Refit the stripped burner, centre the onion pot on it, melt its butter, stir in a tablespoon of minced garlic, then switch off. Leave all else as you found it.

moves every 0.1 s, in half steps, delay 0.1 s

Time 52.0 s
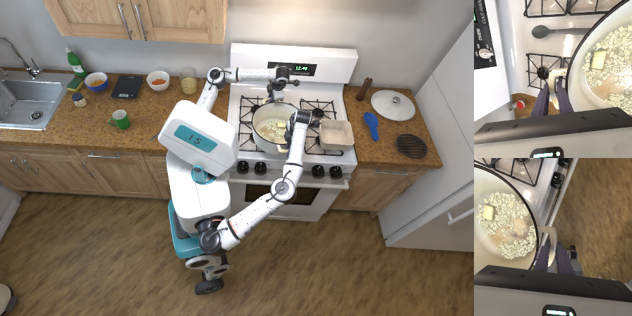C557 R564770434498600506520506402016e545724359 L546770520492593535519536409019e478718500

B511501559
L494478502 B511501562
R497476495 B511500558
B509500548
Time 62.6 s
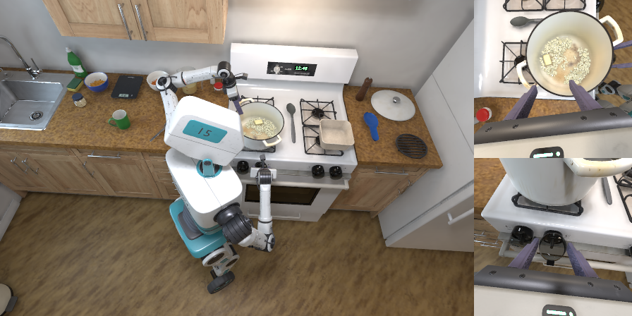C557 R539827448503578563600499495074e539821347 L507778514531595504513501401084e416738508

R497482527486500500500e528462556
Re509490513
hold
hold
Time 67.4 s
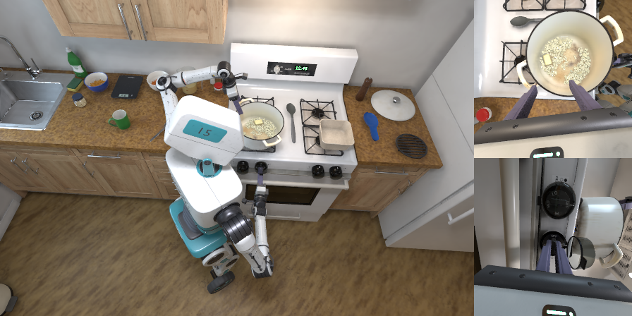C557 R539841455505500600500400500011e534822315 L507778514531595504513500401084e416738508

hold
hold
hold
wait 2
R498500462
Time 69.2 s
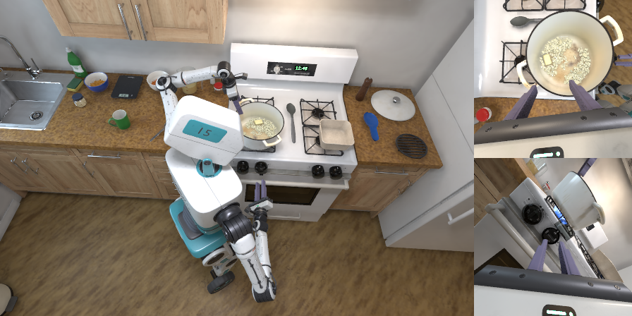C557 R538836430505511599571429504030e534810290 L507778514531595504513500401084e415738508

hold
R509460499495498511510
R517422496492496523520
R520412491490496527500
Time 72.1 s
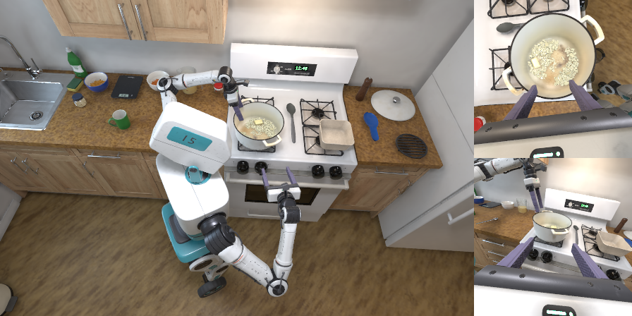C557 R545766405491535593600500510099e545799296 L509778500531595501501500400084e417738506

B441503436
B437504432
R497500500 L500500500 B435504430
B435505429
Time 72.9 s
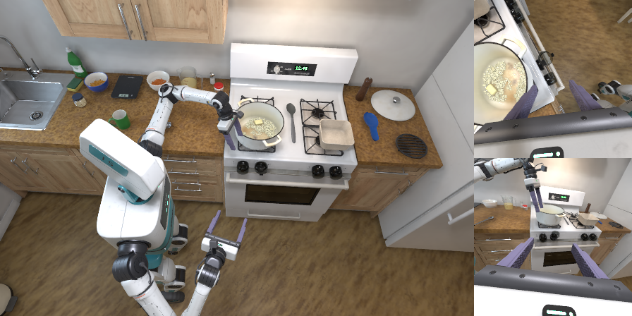C557 R501766352528534590596500471099e453799250 L504778453529595489463501407084e421738494

B455502451
R504502502 B463501460
L501500502 B472501470
B482500480
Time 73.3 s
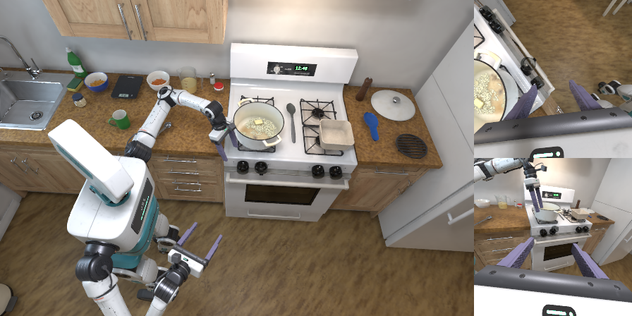C557 R476766336542534584589500455099e415800244 L496778435527595484448501415084e421738489

R504500502 L502502503 B492500491
R504502502 B495500503
L501502502 B489500515
B477499525
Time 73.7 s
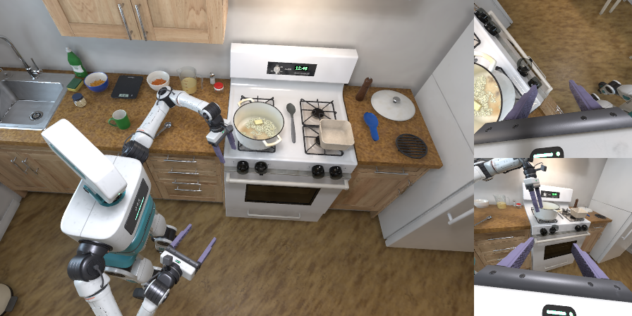C557 R472767335543535583589500454099e407799244 L493778434526595484447501415084e420738488

R494496502 B466499535
L494496502 B457499545
R498498501 B449498553
B443497560
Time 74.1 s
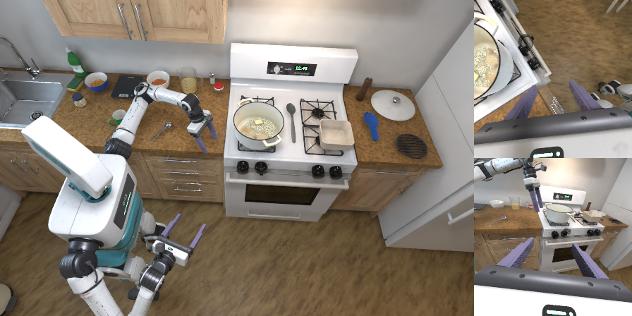C557 R458766349533535588594500465099e405799249 L467778450528595487457500410084e392738494

L497498500 B439496565
R497500500 L497500500 B436496568
B434496570
B435495570
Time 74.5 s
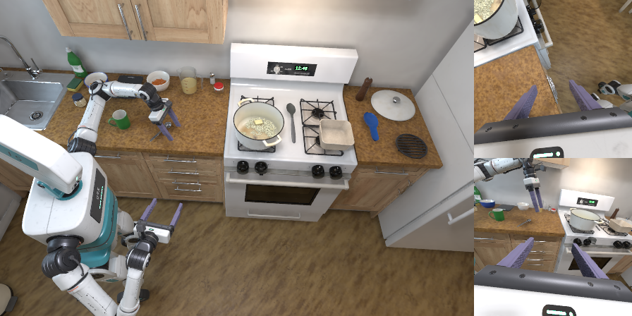C557 R430766367514535593599500485099e399799259 L418778468530595493476500403084e338738496

B437495567
B441496563
B447497557
B454498550
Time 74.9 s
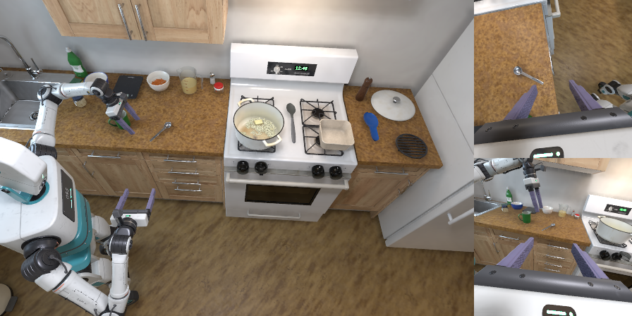C557 R399766379495535594600500505099e391799267 L367778476531595499497500400084e282738486

B461499541
R504500499 L504500499 B470499532
B481500521
R504502499 B491500510
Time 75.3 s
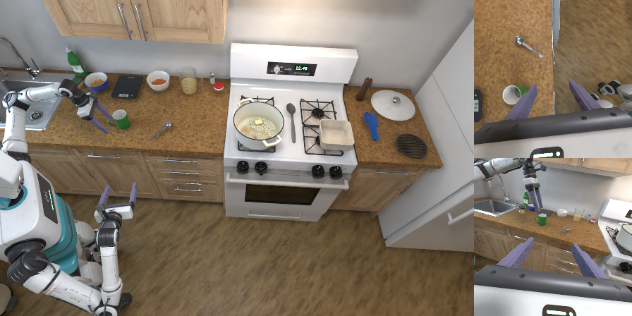C557 R381766383484534593599499517099e386799271 L337778475531595503508500400084e248738474

L506502501 B502500506
B514500514
L504502502 B525501528
L501504504 B535501541
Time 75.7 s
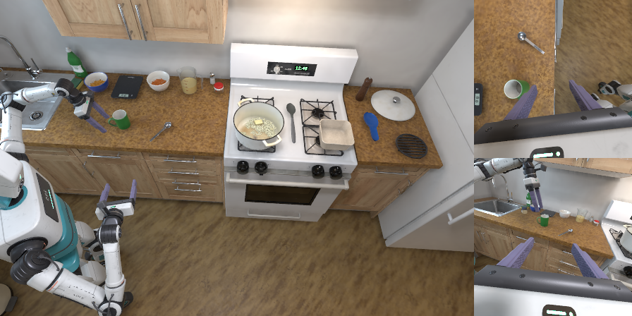C557 R382766388481534592598499521099e388799275 L335778478531595505512501401084e244738473

B543502552
B551503561
L500500503 B557504567
B560504571
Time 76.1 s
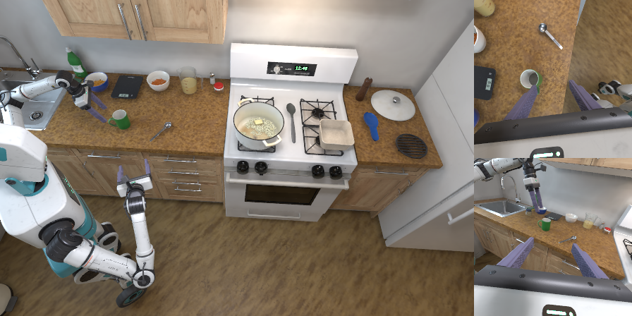C557 R388766411468534588594500535099e413799302 L329778494530595509526501404084e239738476

R500500503 B561504573
B561504572
B558504568
B553503562
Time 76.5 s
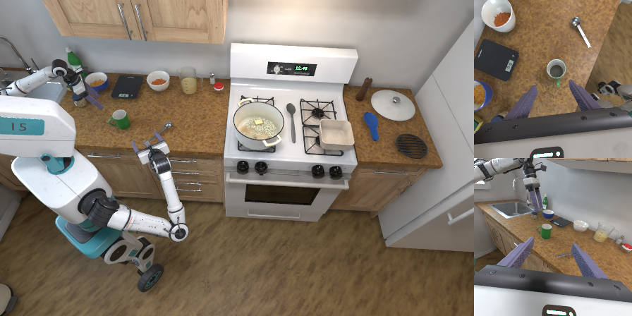C557 R392766453447535577582500557099e440799348 L314778519527595516550500413084e232738478

B546503555
B537502545
L499500498 B527501533
L500500497 B516500519
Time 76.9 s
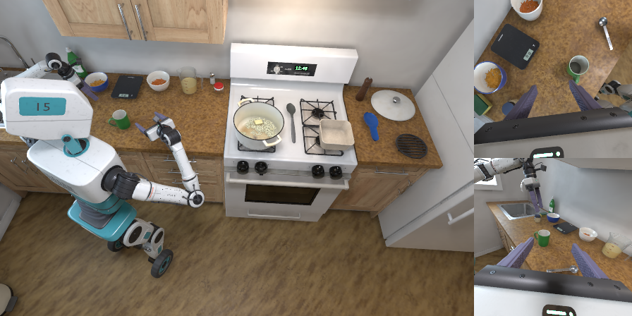C557 R389766480435535568572500569099e454799387 L301778532524595520563500422084e227738479

R502498496 B506500507
L502498496
L502498499
hold
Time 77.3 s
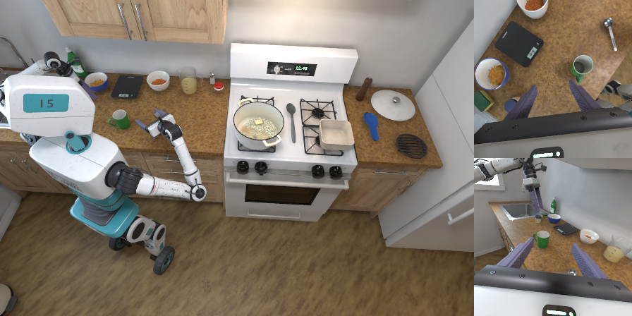C557 R388766483434535566571500571099e456799394 L300778533523595520564500423084e226738479

hold
hold
hold
L469506522
L436514545
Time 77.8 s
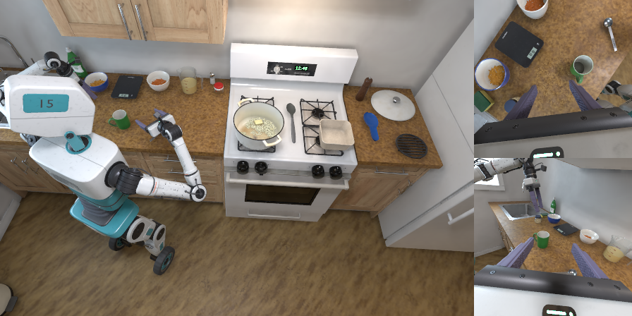C557 R388766483434535566571500571099e456799394 L300778534523595520564500423084e226738479

L422516553
L424516552
L428518551
L427520549501500502500
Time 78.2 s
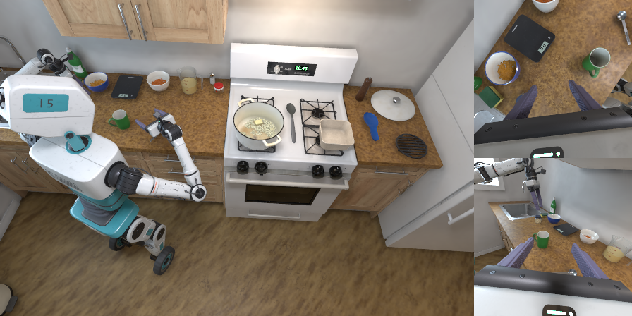C557 R388766483434535566571500571099e456799394 L287781543524595520564500423084e223742477

L425532543497506507500
L425544536494514512500
L429556541489524520500e525480529
L428560551487532526500
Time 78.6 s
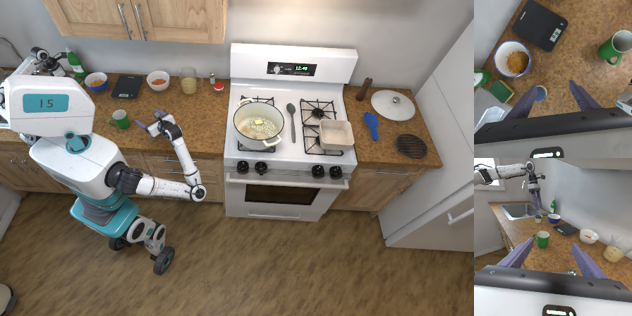C557 R388766483434535566571500571099e456799394 L270787553522596517561500421084e224744478

L428538551485536530500
L435516539484534529500
L462502522491522519500
hold
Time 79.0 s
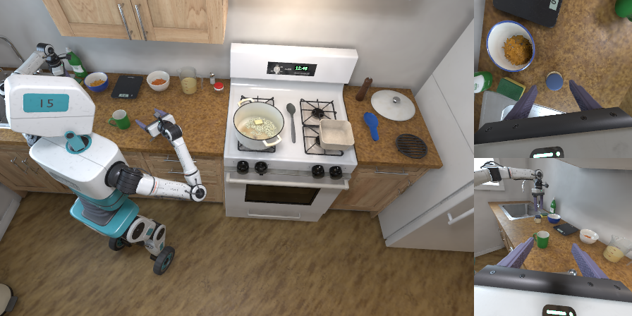C557 R388766483434535566571500571099e456799394 L252797564503600501538499407084e236737490

hold
L500498500
L502504499500500500492
L509534489
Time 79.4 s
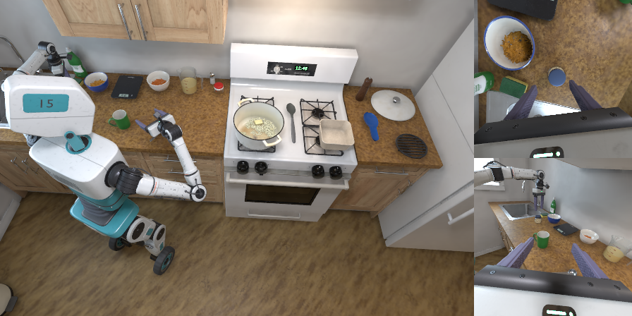C557 R388766483434535566571500571099e456799394 L251797565500600500534500406084e238737491

L517564478
L513560484
L505542494
L502534499
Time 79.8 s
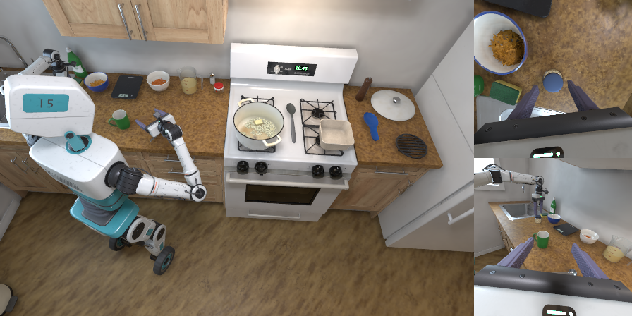C557 R388766483434535566571500571099e456799394 L253807562500600500534500406076e235741489

L500530500
L500520500
L500508500
L500502500
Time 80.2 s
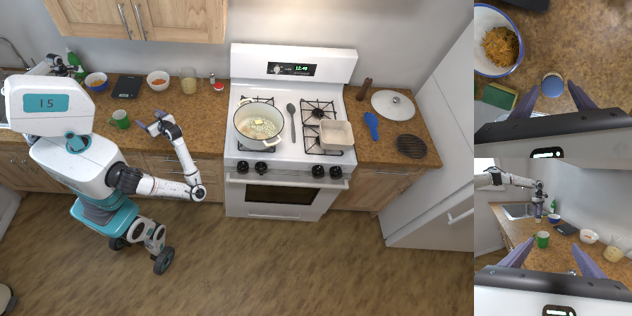C557 R388766483434535566571500571099e456799394 L253813562500600500534500406076e234743489

hold
L500500500500500500460
L500500500500500500460
L500500500500500500460
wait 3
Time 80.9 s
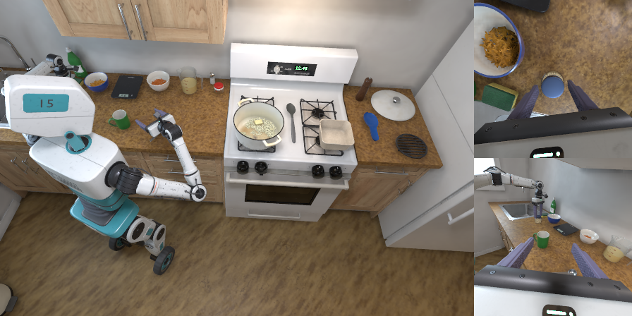C557 R388766483434535566571500571099e456799394 L253814562500600500534500406074e234743489

L500500500500500500460
L500500500500500500490
L500500500500500500490
L500500500500500500490
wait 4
L503458498
L511418492e500472493
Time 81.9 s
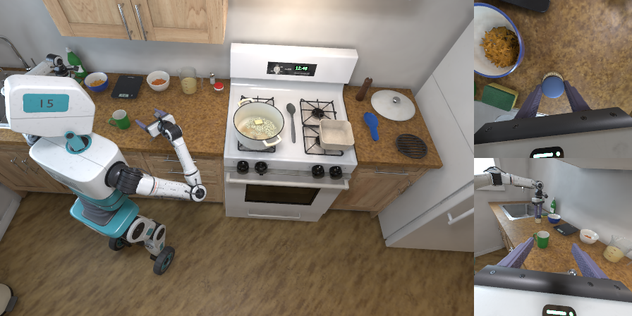C557 R388766483434535566571500571099e456799394 L253814562500600500534500406058e234743489

L533416477
L552440459
L561458437
L565462419
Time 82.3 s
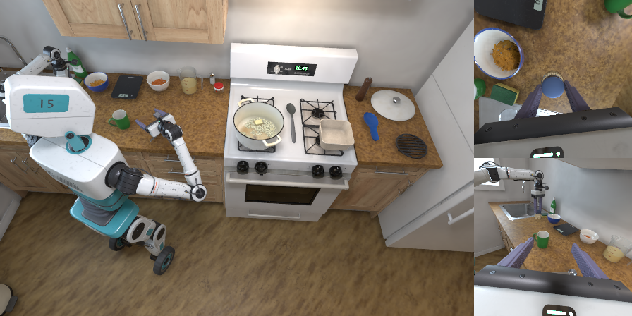C557 R388766483434535566571500571099e456799394 L262797555500600500534500406058e233738487

L567442418
L568424430
L573430458e520464511
L577446480e535456522
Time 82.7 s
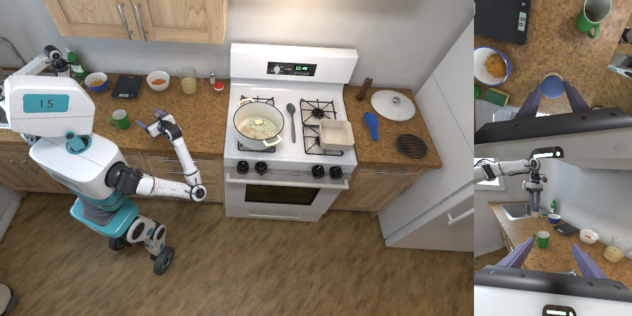C557 R388766483434535566571500571099e456799394 L276784539500600501534501406058e229737483

L580458478e538460522
L582464467
L584470460
L588474457
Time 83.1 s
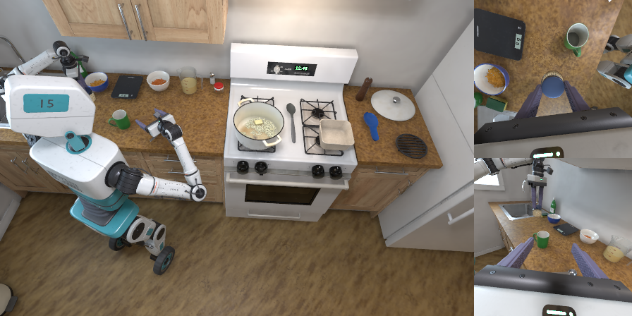C557 R388766483434535566571500571099e456799394 L294775533500600500534500406058e237729487

L590480458
L590486458e549464517
L590490461e553462516
L591488462
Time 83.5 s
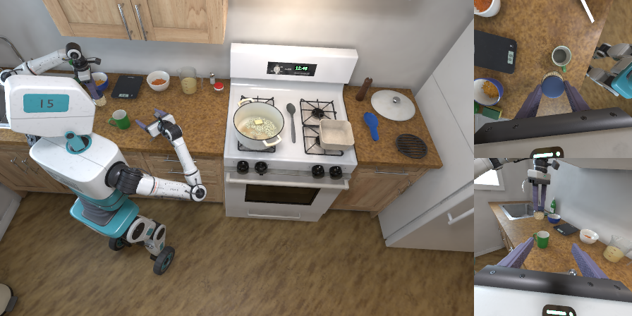C557 R388766483434535566571500571099e456799394 L312772524500600500534500406058e246721491

L593490461
L593490461
L590490461
L591488462e574470504
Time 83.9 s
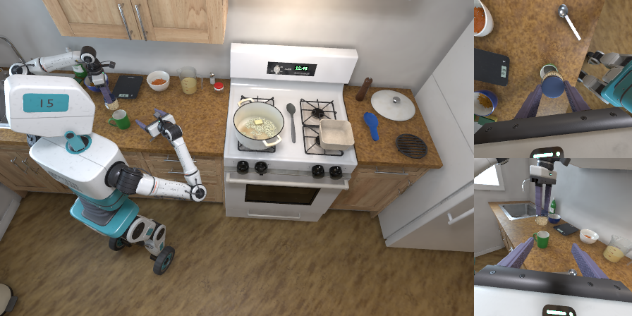C557 R388766483434535566571500571099e456799394 L335769515500600500534500406058e261715495

L591490462e579470500
L593490461
L590490461
R495502503500500500495 L590488461
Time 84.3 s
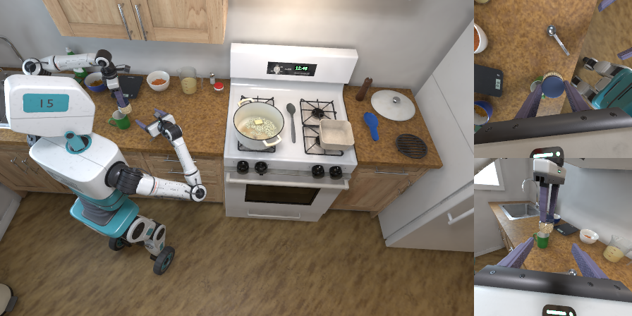C557 R388766483434535566571500571099e456799394 L355767506500600500534500406058e279709496

R471514528 L591488462
R445528557500500500491 L585490464
R433536567 L551496479
R434534566501498502500 L515498494
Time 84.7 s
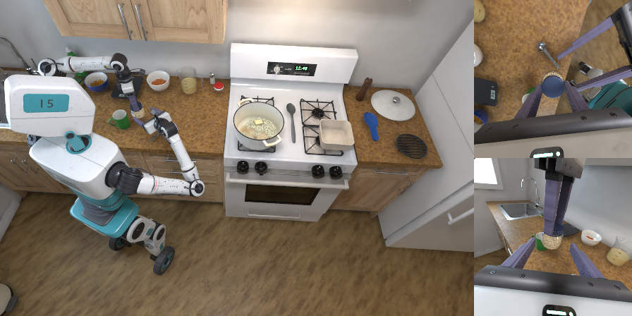C557 R380770492434535566571500571090e453801401 L374765498500600500534500406058e298706493

R449526549
R468516530500500500460
R488508514500502500460
R498502504500502500460
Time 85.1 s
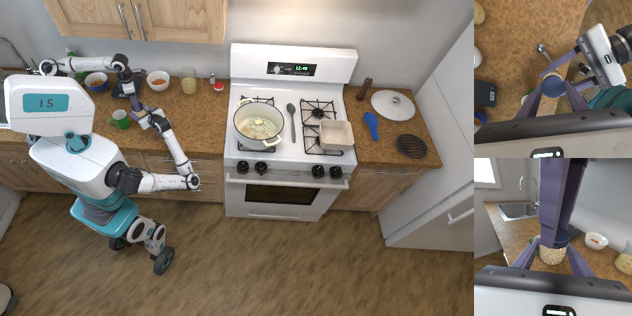C557 R371775501433534566570500572069e446804410 L374765498500600500534500406058e299706493

R497500500500500500490
R498500501500500500490
R498500501500500500490
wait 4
L502498499500486500500
L502498499500474500500e500488490
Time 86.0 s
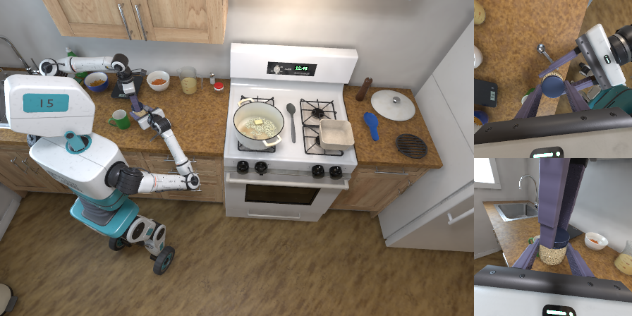C557 R371775501433534566570500571065e445804411 L374765498500600500534500406058e300706493

L503498500500466500500
L503498500500464500500
L502498499499464498500
L502498499499462498500
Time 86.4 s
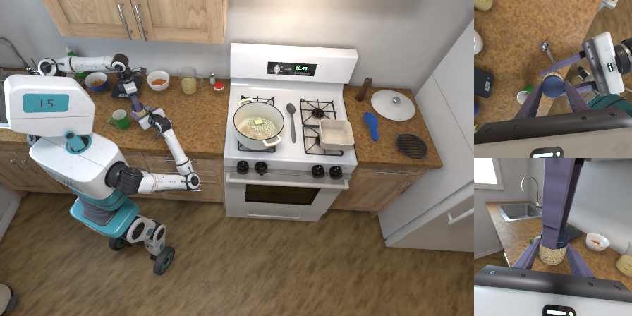C557 R371775501431533565569500573065e445804411 L374765498499600500551500414058e300704491

L502498499500448500500
L502498499500432500500
L502498499500424500500
L502498499499424498500
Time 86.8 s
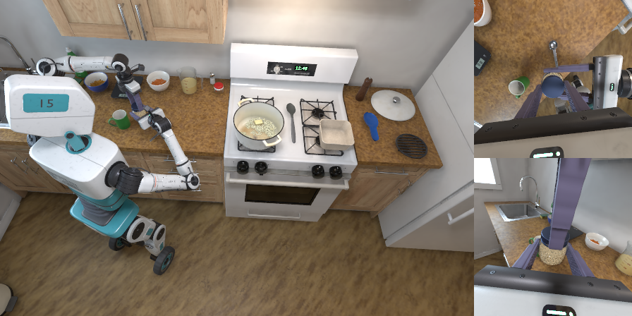C557 R371775501433534566570500572065e445804410 L374765498500600500579500439058e300702489

L502498499499424498500e502478479
L502498499500424500500
L500498497500426500500
L500498497500426500500
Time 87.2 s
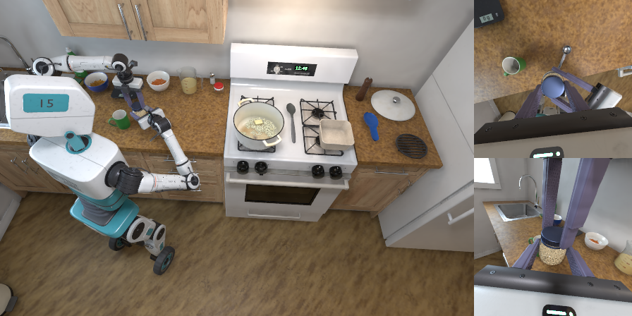C557 R371775501433534566570500571065e445804411 L374765498500600500600500492058e300698485

L502498499499424498500
L502498499499424498500
L502498499500424500500
L502498499500424500500
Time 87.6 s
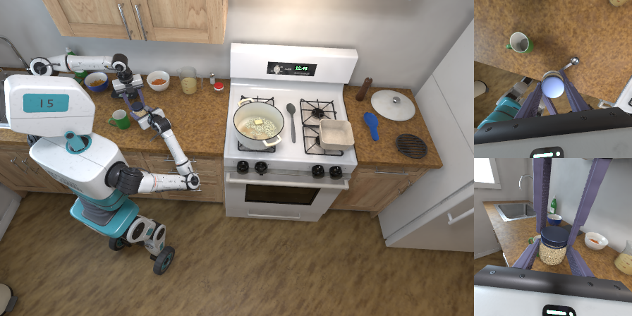C557 R371775501433534566570500571065e445804411 L374765498500600500588500547058e301695481

L502498499499424498500e508482473
L500498500499426498500
L500498497500426500500
L500500497498430501500
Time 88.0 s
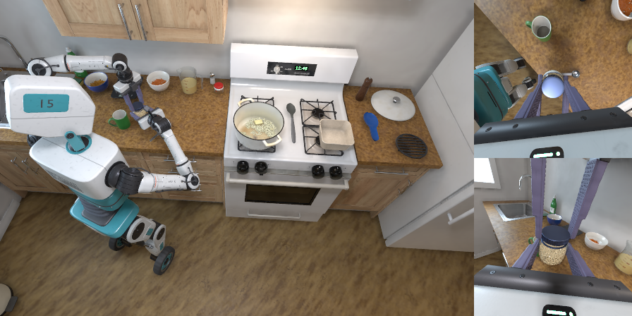C557 R371775501433534566570500571065e445804411 L374765498501600500549500587058e302691476

L500494500500458500500
L500490500500486500500
L499492498
hold
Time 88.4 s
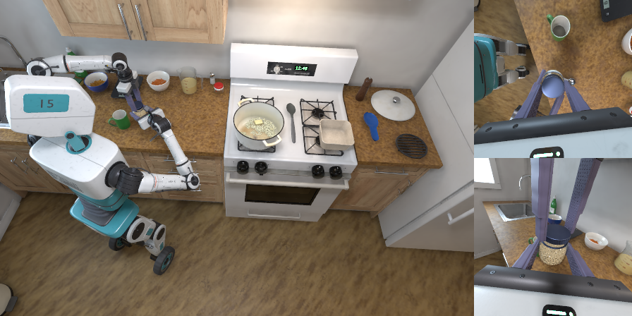C557 R371775501433534566570500571065e445804411 L374763498500600500517500599058e304689473

R500500500
hold
L500496503500502500500
L498482518500514500500
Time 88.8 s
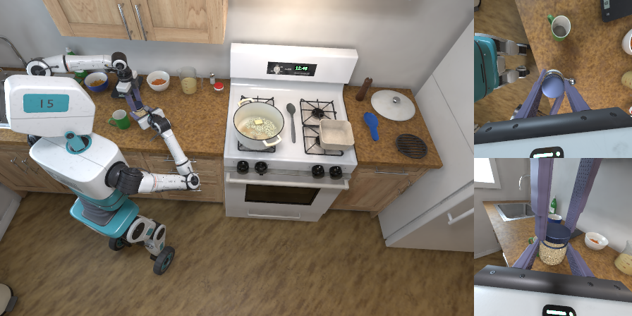C557 R371775501433534566570500571065e445804411 L374763497500600500517500599058e304689472

L495468538500528500500
L492478555500542500500e496528542
R506500498 L490496569500550500500e498538553
R541500481 L489506574500554500500
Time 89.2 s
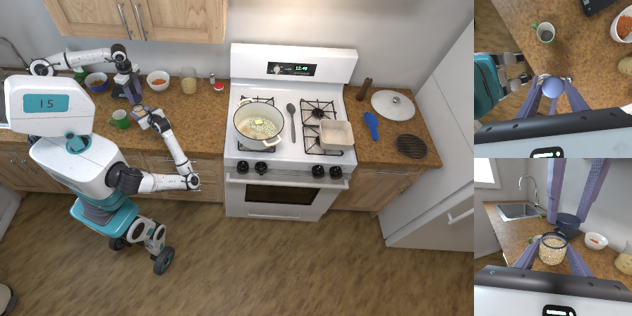C557 R371775501433534566570500571065e445804411 L373758507500600500541500591058e303692478

R578498464e534496437 L490506573503554500500
R595498457e536494426 L493508566503556500500
R595500457e533490425 L492514557500556500500
R593500458e527488424 L490536541500556500500
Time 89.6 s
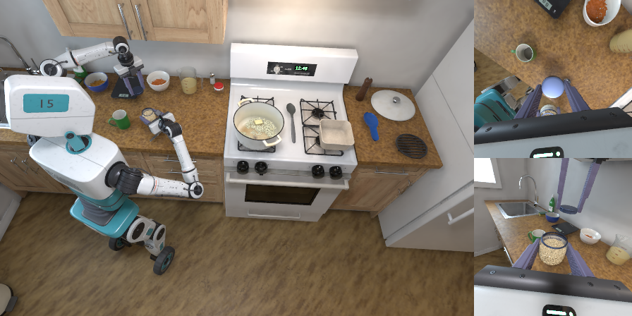C557 R385775495433534566570500571065e451803399 L371760521500600500571500570058e305701487

R595500457e521486429 L493554525502556499500
R595500457e515488435 L494550533502556499500
R595500457e511488443 L495542548502554499500
R596500459e509488450 L495554535500554500500
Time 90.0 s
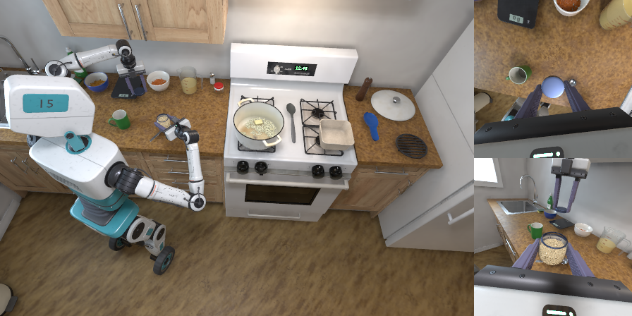C557 R405775485433534566570500571065e456801383 L369769529500600500594500534058e304707493

R595500457e506490457 L498570514501556502500
R595500457 L501584512502556499500
R587500460500500500500 L501594519502554499500
R554500476 L500600514500552500500
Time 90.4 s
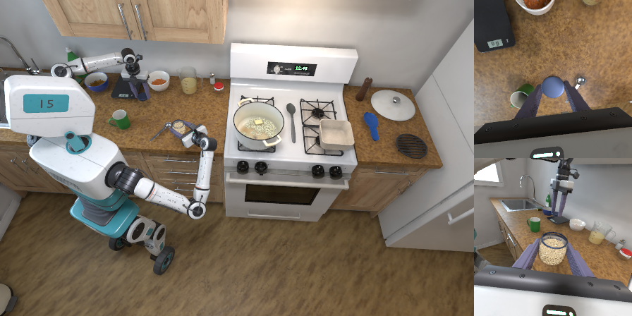C557 R429775474433534566570500571065e457798373 L369787535500600500599500486058e304716498

L499600506500552500500
L498600501502554499500
R500500500 L500598500502550499500
L502592499500534500500
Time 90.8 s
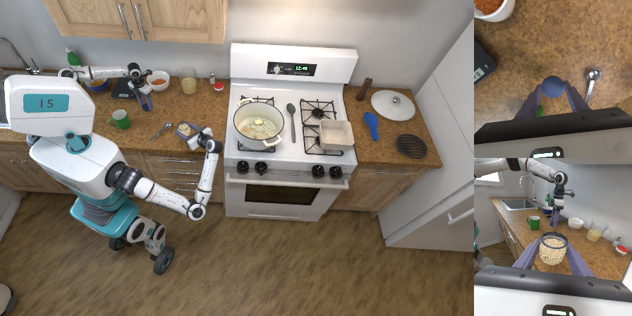C557 R433775472433534566570500571065e458797371 L369809537500600500585500448058e303727503

L500584500500516500500
L500564500e508524504
L500542500
L500522500
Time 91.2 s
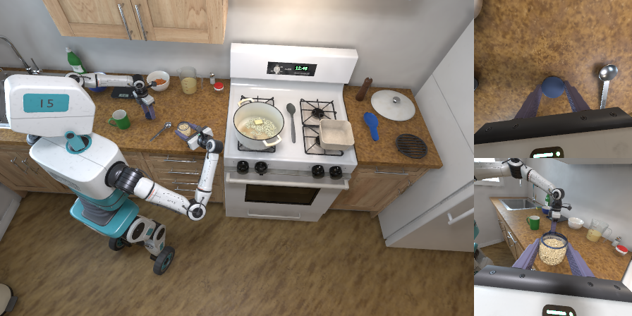C557 R433775472433534566570500571065e458797371 L369826537500600500579500438058e304735505

L500512500500500500520
hold
hold
hold
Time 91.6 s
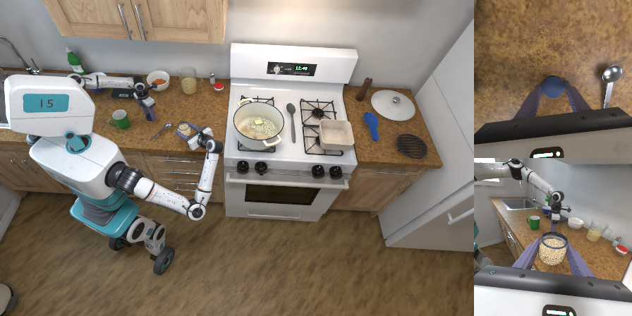C557 R433775472433534566570500571065e458797371 L369828537500600500579500438059e305737506

hold
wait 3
L503462493
L506428484502500499493
L517434466515500490500
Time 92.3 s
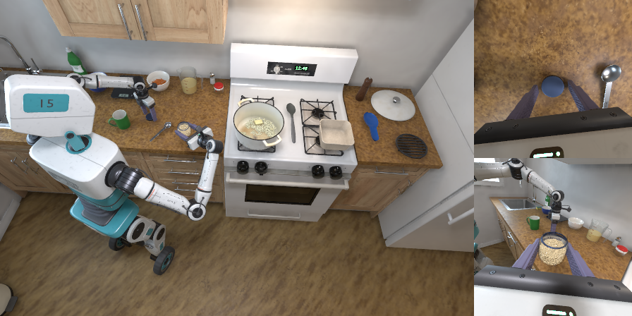C557 R433775472433534566570500571065e458797371 L369825536500600500579500438078e305735505

L529460448527500479486
L535474436531500475500
L538480429533500474493
L539482423533500474500
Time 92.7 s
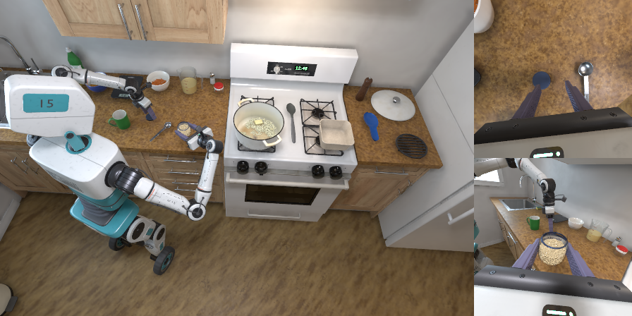C557 R433775472433534566570500571065e458797371 L375814526513598518579501438064e297721502

L539482421531500475493
L538480422531500475500
L537480427530500474500
L525486453519500482500
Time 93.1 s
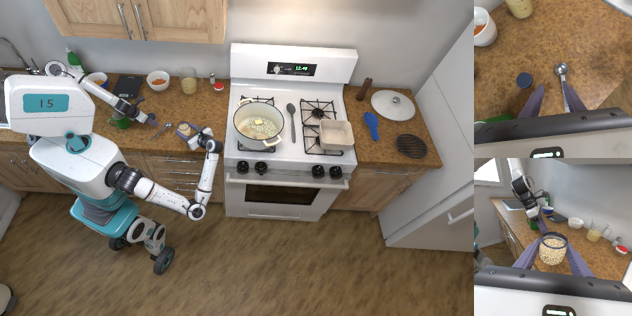C557 R433775472433534566570500571065e458797371 L384810509531585542579501438050e303707493

hold
hold
L501500502
L500502500502500499491
